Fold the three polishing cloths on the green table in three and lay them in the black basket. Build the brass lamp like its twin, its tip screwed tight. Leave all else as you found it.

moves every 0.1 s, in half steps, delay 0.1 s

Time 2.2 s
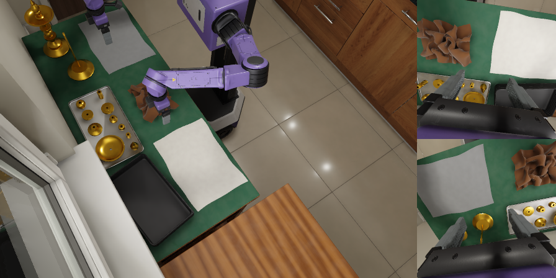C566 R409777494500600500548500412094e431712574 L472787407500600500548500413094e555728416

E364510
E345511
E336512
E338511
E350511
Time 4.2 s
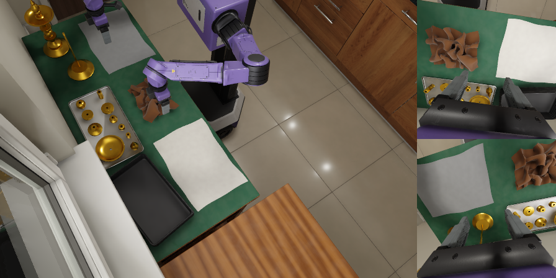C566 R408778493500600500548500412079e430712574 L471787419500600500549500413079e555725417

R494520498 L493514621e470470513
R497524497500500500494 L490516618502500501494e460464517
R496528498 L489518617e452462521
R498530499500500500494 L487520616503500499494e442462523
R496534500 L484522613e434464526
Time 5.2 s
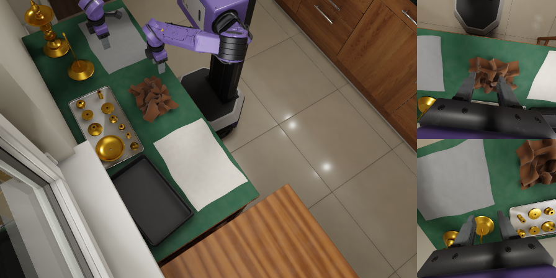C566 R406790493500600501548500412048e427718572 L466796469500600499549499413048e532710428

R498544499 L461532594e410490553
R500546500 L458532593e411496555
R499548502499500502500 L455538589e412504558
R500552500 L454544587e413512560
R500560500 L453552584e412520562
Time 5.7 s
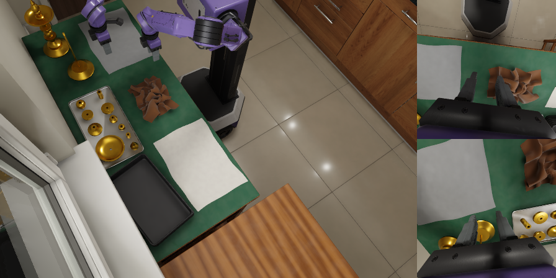C566 R406800493501600500548500412042e425722571 L458803490501600499548499412042e512707441

R500570500 L454560582e413528565
R500578500 L454568582e416536568
R500580500 L455572579e422544569
R500568500 L461564566e438542558
R500550500 L472548549
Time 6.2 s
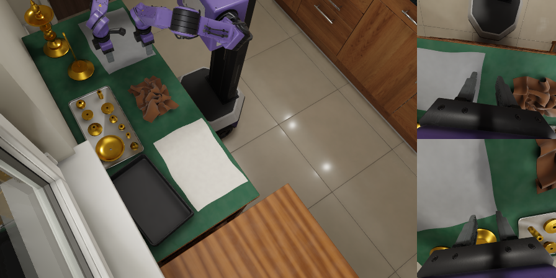C566 R406816493500600500548500412042e422728568 L448816507501600499548499412042e493714456

R502528501500500500500 L484528528
hold
hold
R500500500
hold
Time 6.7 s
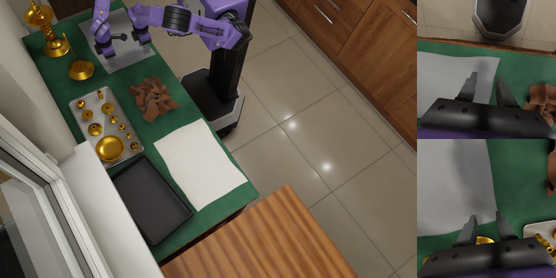C566 R406823493500600500548500412042e421732567 L445823514500600500548500412042e487718462

hold
R500508500 L499508502
R500516500 L499516502
R500530500 L497530503500498500500
R498536499 L497536503
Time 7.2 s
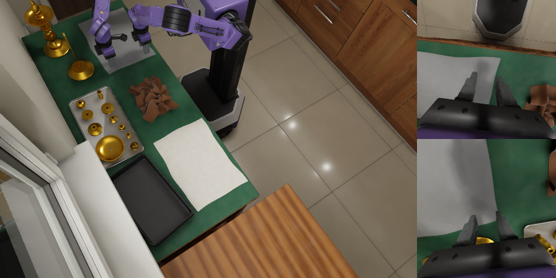C566 R406824493500600500548500412042e421732567 L445824514500600500548500412042e487719462

R498536499 L497534503
R498526499 L498526504
R500514500 L499514502
hold
hold
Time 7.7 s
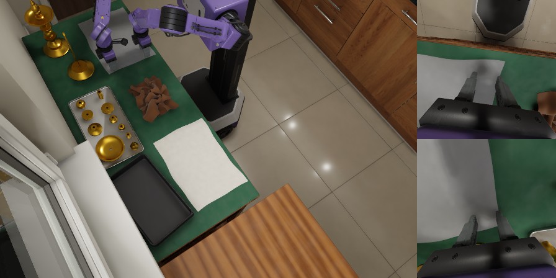C566 R406830493500600500548500412042e420736566 L444830515500600500549500413042e484722464

hold
hold
R500502500 L500502500
R500504500
R500508500 L500504500
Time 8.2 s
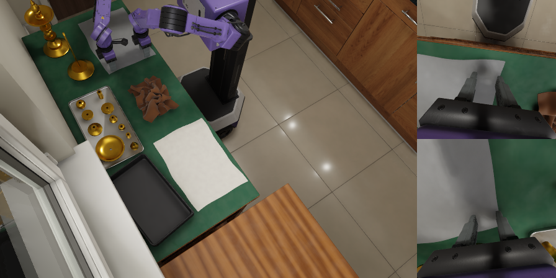C566 R406830493500600500548500412042e420736566 L444830515500600500549500413042e484722464

R500508500 L500504500
R502508501 L500506500
R502508501 L500506500
R502508501 L500506500
R500508500
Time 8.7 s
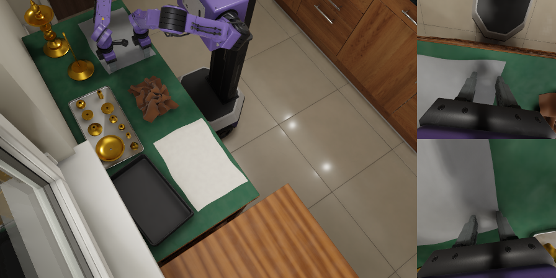C566 R406832493500600500548500412042e420737565 L444831515500600500549500413042e484722465

R500508500 L500506500
L500506500
hold
hold
hold
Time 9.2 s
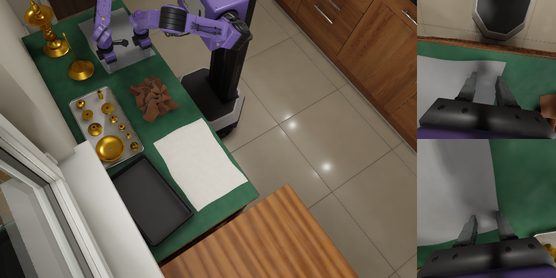C566 R406832493500600500548500412042e420737565 L444832515500600500549500413042e483723465

hold
R500506500500500500495 L500504500502500501495
hold
hold
L500506500500500500500
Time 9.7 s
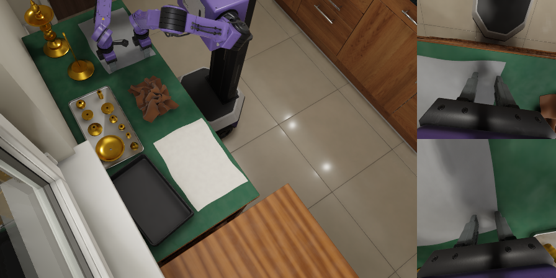C566 R406832493500600500548500412038e420737565 L444832515500600500549500413038e484722465

R500506500501498498494 L499504502500500500494
hold
R500506500500500500494 L499504502500500500494
R499508502500500500500
R499508502500500500495 L499506502500500500495
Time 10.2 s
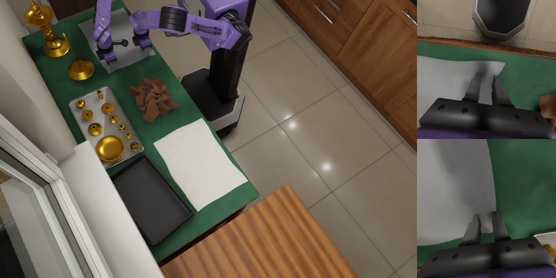C566 R406832492500600500549500413027e420738565 L444832514500600500549500413027e484722465

R499506502
R499506502500500500493 L500504500502500501494
R499508502
R499508502502500501495 L500504500500500500494
hold
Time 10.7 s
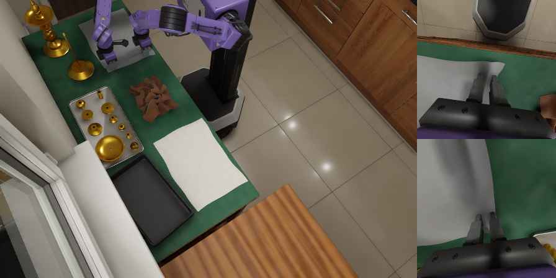C566 R406832493500600499548499413018e420737566 L444832515499600500549501413018e484722465

R497508501503500499493 L500506500499500497493
R497508501501500498493 L500506500501500498493
R497508501500500500495 L501504498501500498495
R497508501500500500495
L501506498
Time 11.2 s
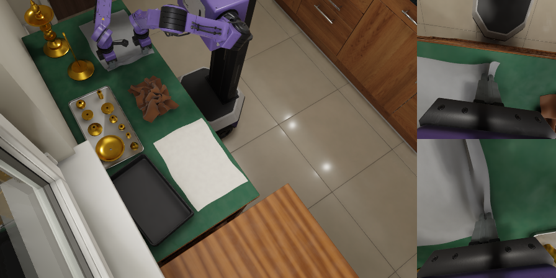C566 R406832493500600500548500412003e420738565 L444832515499600500549500413003e483722465

hold
hold
hold
L501504498
hold
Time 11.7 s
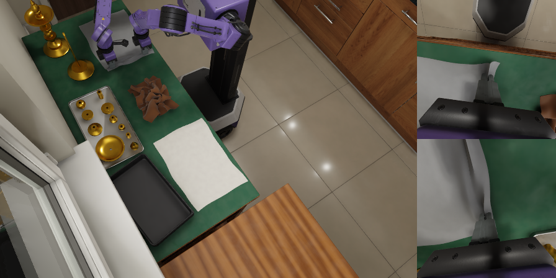C566 R406832493500600500548500412003e420738565 L444832515499600500549500413003e484722465

L501506498
hold
R497506501
hold
R497508501 L501504498
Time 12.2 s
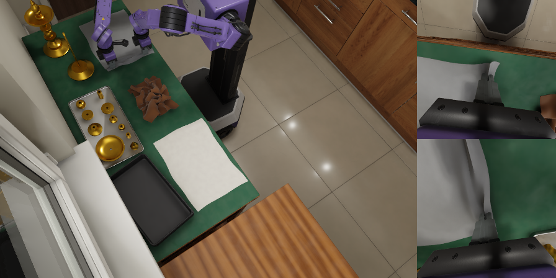C566 R406832493500600500548500412003e420738565 L444832515499600500549501413003e484722465

hold
L501506498
hold
hold
hold
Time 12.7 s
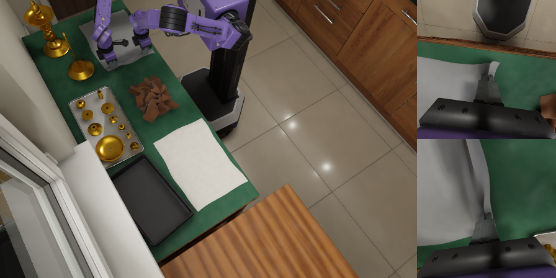C566 R406832493500600500548500412003e420738565 L444832515500600500549501413003e484722465

hold
L501504498
hold
L501506498
hold
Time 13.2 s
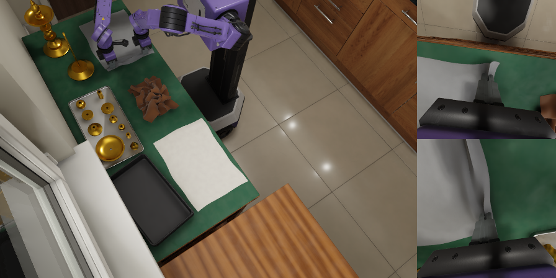C566 R406832493500600500548500412003e420738565 L444832515500600500549501413003e484722465

hold
hold
hold
L501504498
hold
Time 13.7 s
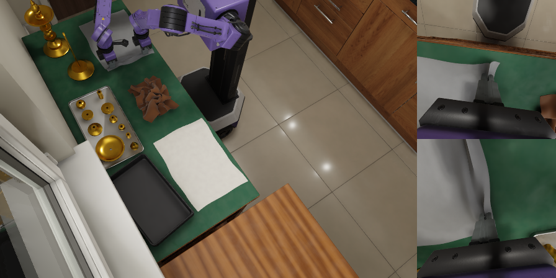C566 R406832493500600500548499412003e420738565 L444832515499600500549501413003e484722465

L501506498
hold
hold
hold
hold
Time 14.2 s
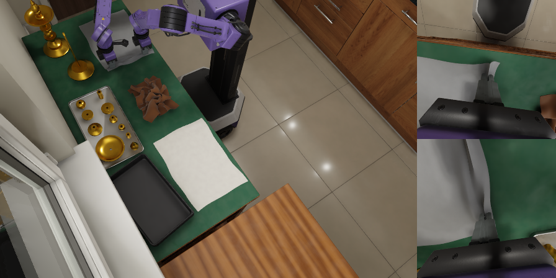C566 R406832493500600500548499412003e420738565 L444832515499600500549501413003e484722465

L501504498
hold
L501506498
hold
hold
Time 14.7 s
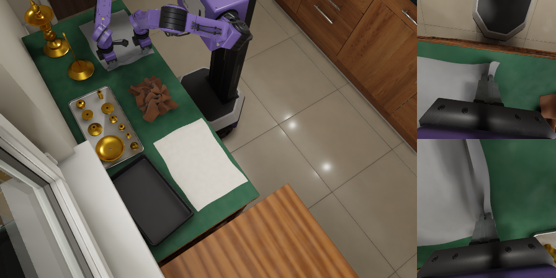C566 R406832493500600500548499412003e420738565 L444832515500600500549501413003e484722465

hold
hold
hold
L501504498
hold
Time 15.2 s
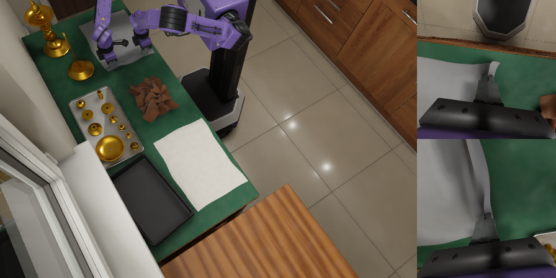C566 R406832493500600500548499412003e420738565 L444832515499600500549501413003e484722465

L500506500
hold
hold
hold
L501504498
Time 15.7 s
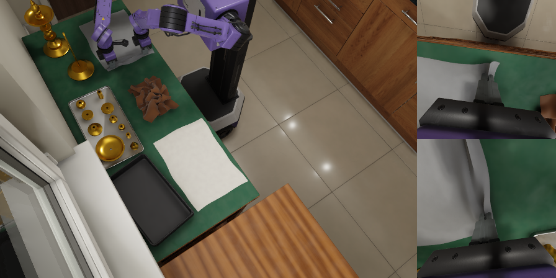C566 R406832493500600500548500412003e420738565 L444832515500600500549500413003e484722465

hold
hold
L501506498
hold
hold
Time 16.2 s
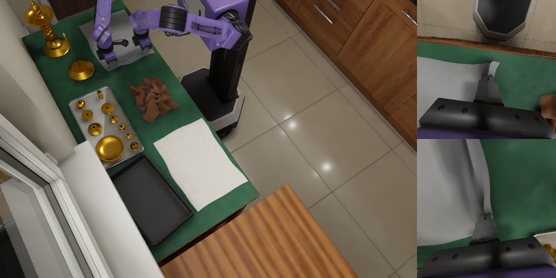C566 R406832493500600500548500412003e420738565 L444832515500600500549501413003e484722465

R500500496 L502498494
R504492491 L507488490
R509480480 L512478481
R514470473 L517470475
R519468467501498503500 L522470468
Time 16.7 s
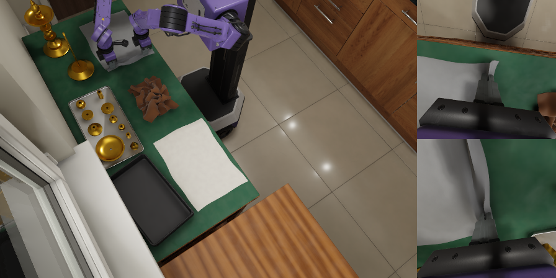C566 R407831491501600500548500412003e420737565 L444831513500600500549500413003e485721464

R518472464 L522474464
R520478459 L523478462499502497500
R521480457 L522480459e527484462
R523484456 L525482456e528486460
R523484456 L526486455500500500500e530486461
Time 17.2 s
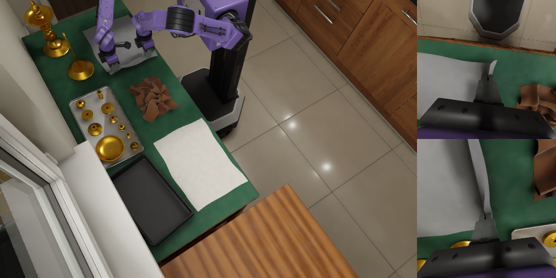C566 R411825484500600501549501413003e423736559 L449825505500600500548500412003e491715457

R523488456 L526488455e533486464
R523490456 L525490456e532488466
R523492456 L525490458e531490468
R523492456 L525492458e531492468
R523494456 L527494457
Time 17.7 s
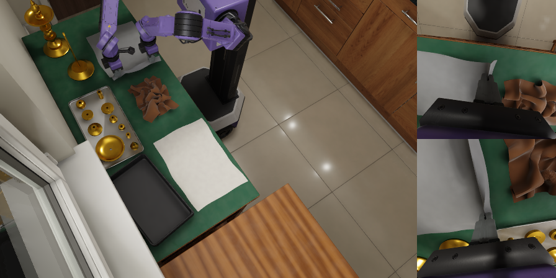C566 R416822474500600501549501413003e427736551 L454822496500600500548500412003e498712449

R523494456 L525494458
R520496463 L522496464
R516498472 L516498474
R508500486 L509500484
L504500495
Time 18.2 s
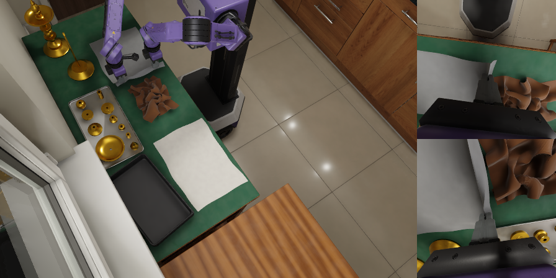C566 R421821465500600501549501413003e432739544 L459821487500600500548500412003e505711443

hold
hold
Le500516480
Le502542455
Le503566434
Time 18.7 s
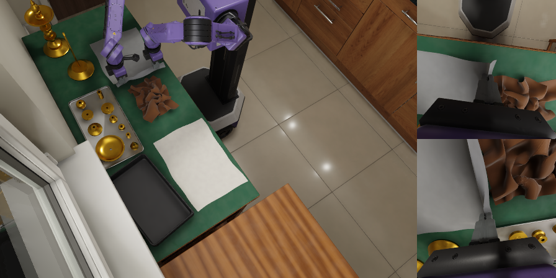C566 R422821465500600501549501413003e432739543 L459821486500600500548500412003e505711442

Le504580430
Le505588433
Le506592440
Le506596446
Le506598455
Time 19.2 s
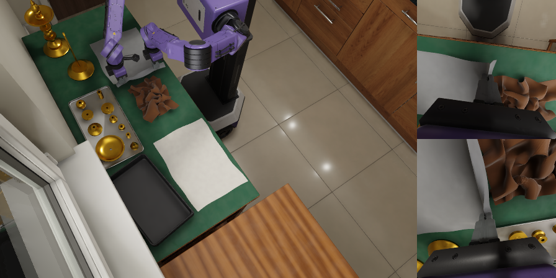C566 R422821464500600501549501413003e432739543 L459821486500600500548500412003e506727428

Le509598460
Le510602467
Le508598477
R497498501498500499500 L499500502e503586488
R492494508496500498500 L495496507496500498500e491550501
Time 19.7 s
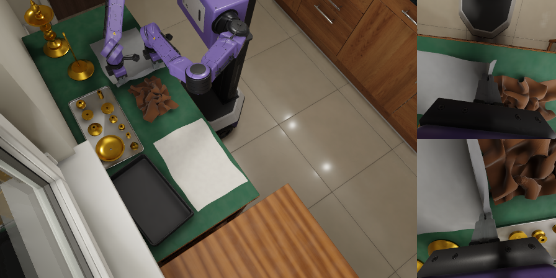C566 R422821464500600501549501413003e432739543 L460821486500600500548500412003e508748420

R489490515493500497500 L491490516493500497500e474512515
R484484526489502495500 L484486526490500493500e453486532
R479482533487502494500 L480484535488500493500e447476538
R478482536486502492500 L477486538488500493500e443474545
R478488536486500492500 L477492538488500493500e444478550
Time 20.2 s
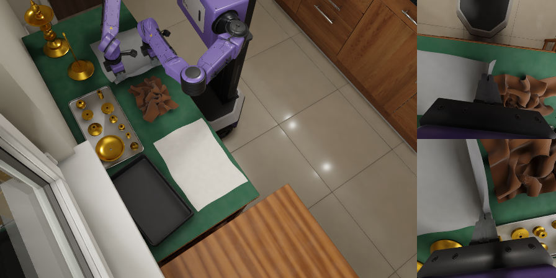C566 R420819468502600495548495413003e428737550 L457819490503600495548494413003e502752424

R478494536486500492500 L479496534486500492500e443482556
R479498534484500491500 L479498534484500491500
R478504536482500490500 L480504537484500491500
R478508536481500489500 L478508536482500490500
R478514536482500490500 L478514536482500490500
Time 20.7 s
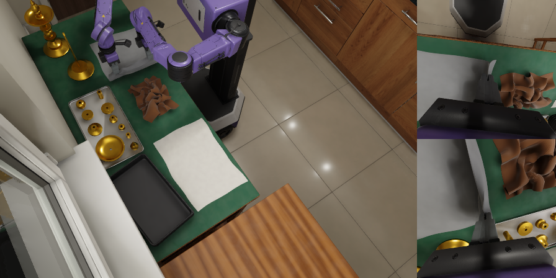C566 R415818476509598484548482414003e421736563 L452818498509598484547482414003e489748436

R479518534482500490500 L479516534482500490500
R479520533482500490500 L481520533482500490500e458504571
R480520531481500489500 L483520530482500490500
R482522527481500489500 L483522530482500490500
R484526526481500489500 L484524528482500490500
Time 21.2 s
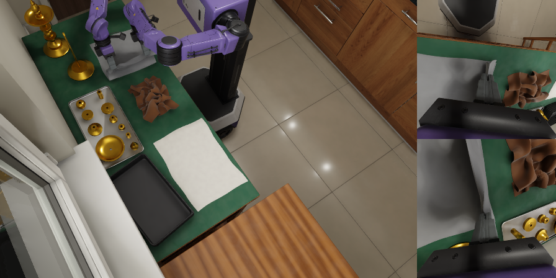C566 R410821483516594470546466418003e415741577 L448821505517594471545466418003e480747452

R484528526481500489500 L484528526481500489500e475516574
R486528522482500490500e492536544 L486528522482502492500e479530565
R488524517486500492500e495526531 L488524517485500494500
R491516511489500495500e497520523 L493518512491500496500
R496510505e499510513 L496510505494500498500
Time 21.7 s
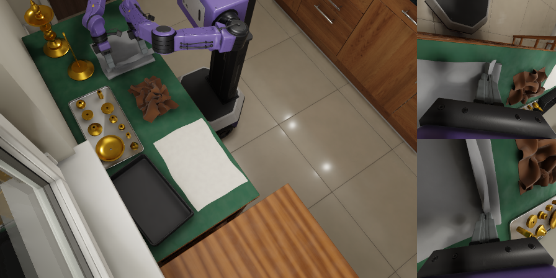C566 R407827489523588458543452423003e413749588 L444827511523588458542452423003e474751467

Re499506506 L499504502
hold
R500500500
hold
R500500500502502501506 L500500500502500501510
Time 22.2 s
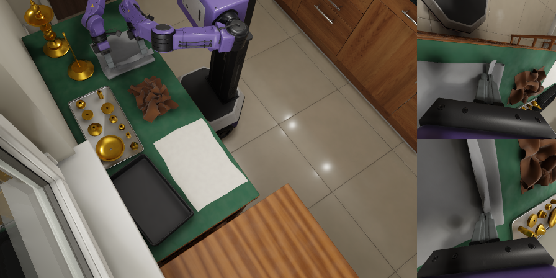C566 R406828489524586456542450425003e413751589 L444828511524587456542450424003e474752469

R500500500504502502500 L502500501504500502506
R500498500507500503512 L500500500507500503513
R499496502511500505500 L500498500511500505500
R498496504515500506509 L499498502513500506508
R498496504515500506500 L499498502514500508500
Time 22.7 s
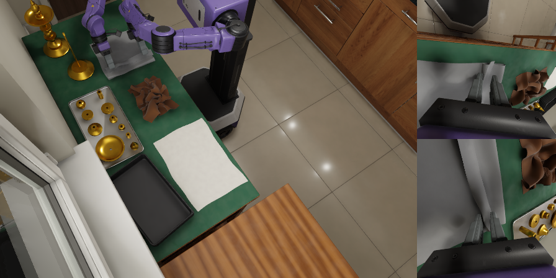C566 R406828490523588459543453423020e413749588 L444828511523588459543453422020e474752467

R500498504516500509505 L498498504514500508506
R498496506516500509500 L498496506516500509500
R499498506516500509506 L497498507516500509505
R495498507516500509500 L497498507516500509500
R497498507514500508500 L497498507514500508500e507518475
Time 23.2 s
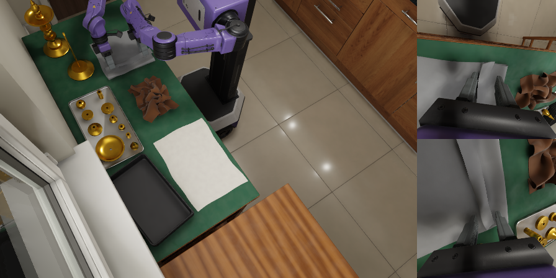C566 R406828491517594469545465418040e414744583 L443828512517594470545465418040e476753460

R495498507512500507500 L497498507513500506500e508512477
R498498506509500504500 Le504514486
R498500504 L498502504504500502500
R497498501502500501503 L497498501502498501503
hold
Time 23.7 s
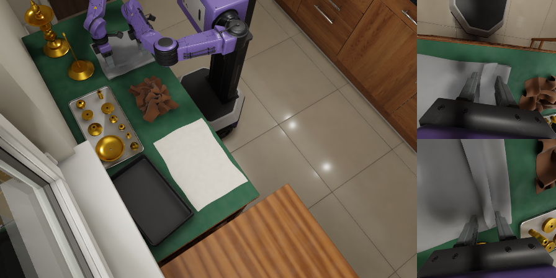C566 R405827492513597477546474415040e415741580 L443827514513596477546474415040e477755456

hold
hold
hold
R502498501
hold
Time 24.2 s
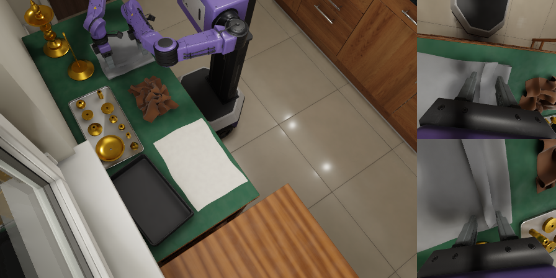C566 R405827492513597477546474415043e415741579 L442827514513597478547474416043e477755456

hold
hold
R502502496506500502500 L501502498505500504500
R502502494510500507503 L502502496510500507504
R507504490518500510500 L503504493519502511500
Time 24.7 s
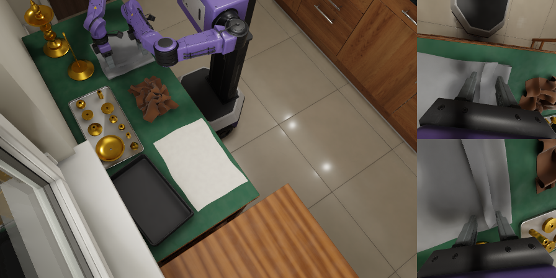C566 R405827492513597478546475415043e415740579 L442827514513597478547475416043e477755455

R507506490522500514503 L504506491522502514503
R507506490526500516500 L503508493526502516500e532532440
R504508495528500516500 L502508494526500516500e535538443
R503508499524498515500 L501508498523500512500e535540450
R500508500519498511500 L500508500519500511500e529532463
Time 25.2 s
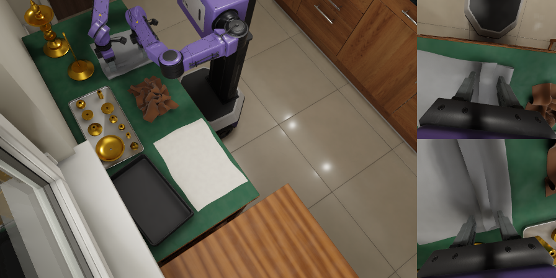C566 R406829490503600494548493412049e419738568 L443829512503600494548493412048e483761444

R500514500 L499514502512500507500
R499514502506500502500 L499514502
R498512504 L498512504
R498506506 L498506504
R497502507 L497502507
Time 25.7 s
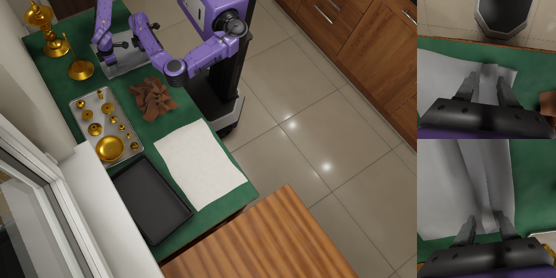C566 R406831490498600503549504413049e421737561 L443831512498600503548504412048e487765439

R495500511 L494500513
R491500516 L491500516
R489500519 L489500519
R489500519 L490500518
R490498518 L492500518
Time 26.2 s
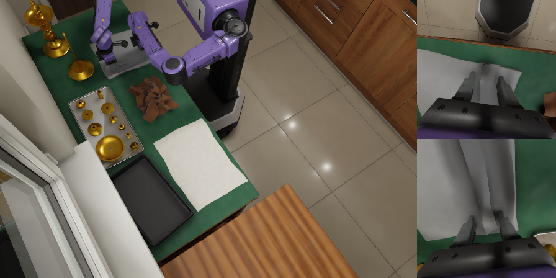C566 R405832493498600503549504413049e420737564 L441831515498600503548504412049e485765442

R490498518 L490498518
R490496518 L489498519e491506516
R489496519 L489496519
R489496519 L489496519
R489498519 L489496519
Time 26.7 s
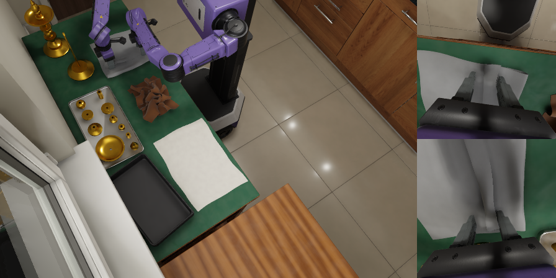C566 R403831497498600503549503413049e419736567 L439831519498600503548504412048e483766445

R489498519 L489496519
R489498521 L489498521
R489498521 L489498521
R489498521 L489498521
R487498520 L489498521e491504520
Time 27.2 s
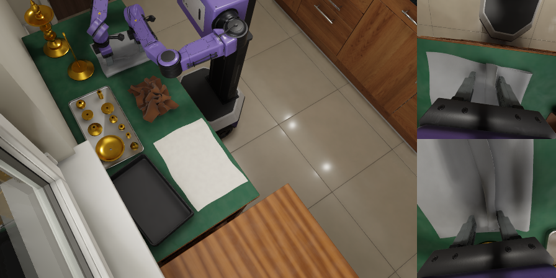C566 R400831501498600503549504413049e418735571 L437831523498600503548504412048e480765450

R490498518 L490498518e492506518
R493498512 L492498514
R497498507
hold
hold
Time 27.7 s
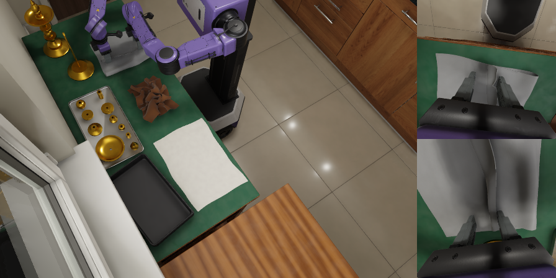C566 R398830505498600503549503413049e418735574 L435830527498600503548504412048e479765454

hold
R501502498
R502502496498500499495 L502502501498500499496
R504502495 L503502499
R504502495496500498493 L503502499496500498492
